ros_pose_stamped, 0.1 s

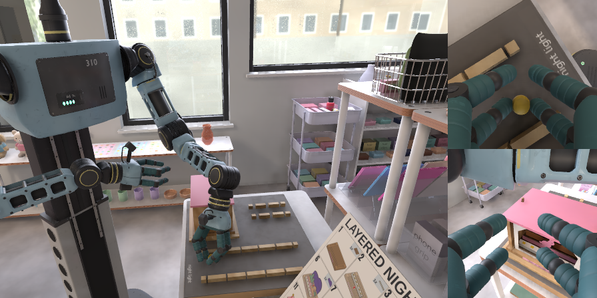R 267 112 224, 29 91 -31, 95 -30 0, 27, tips 18 -21 131, 19 21 131, -19 22 131, -19 -22 131. L 497 40 61, 6 -46 -88, -99 -13 0, 9, tips 19 13 131, 19 -13 131, -19 -16 132, -19 15 132. Base. Camera 884 -422 637, -53 75 -39, 82 57 -2
right_pose: {position: {x: 0.2666, y: 0.1125, z: 0.2238}, orientation: {x: -0.651, y: -0.479, z: -0.476, w: 0.347}}
right_gripper: {position: 0.0266}
right_thumb: {thumb_x: 0.0184, thumb_y: -0.0213, thumb_z: 0.1312}
right_index: {index_x: 0.0186, index_y: 0.0214, index_z: 0.1311}
right_middle: {middle_x: -0.0186, middle_y: 0.0216, middle_z: 0.1309}
right_ring: {ring_x: -0.0186, ring_y: -0.0220, ring_z: 0.1308}
left_pose: {position: {x: 0.4975, y: 0.0399, z: 0.0611}, orientation: {x: 0.730, y: -0.639, z: 0.181, w: 0.159}}
left_gripper: {position: 0.0095}
left_thumb: {thumb_x: 0.0187, thumb_y: 0.0129, thumb_z: 0.1307}
left_index: {index_x: 0.0186, index_y: -0.0128, index_z: 0.1306}
left_middle: {middle_x: -0.0186, middle_y: -0.0164, middle_z: 0.1323}
left_ring: {ring_x: -0.0186, ring_y: 0.0146, ring_z: 0.1319}
base: {forward: 0.0000, left: 0.0000, turn_left: 0.000}

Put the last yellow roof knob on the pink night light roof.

right_pose: {position: {x: 0.2667, y: 0.1125, z: 0.2238}, orientation: {x: -0.651, y: -0.479, z: -0.476, w: 0.347}}
right_gripper: {position: 0.0264}
right_thumb: {thumb_x: 0.0184, thumb_y: -0.0214, thumb_z: 0.1312}
right_index: {index_x: 0.0186, index_y: 0.0215, index_z: 0.1310}
right_middle: {middle_x: -0.0186, middle_y: 0.0216, middle_z: 0.1306}
right_ring: {ring_x: -0.0186, ring_y: -0.0227, ring_z: 0.1305}
left_thumb: {thumb_x: 0.0188, thumb_y: 0.0123, thumb_z: 0.1310}
left_index: {index_x: 0.0186, index_y: -0.0130, index_z: 0.1303}
left_middle: {middle_x: -0.0186, middle_y: -0.0073, middle_z: 0.1293}
left_ring: {ring_x: -0.0186, ring_y: 0.0066, ring_z: 0.1289}
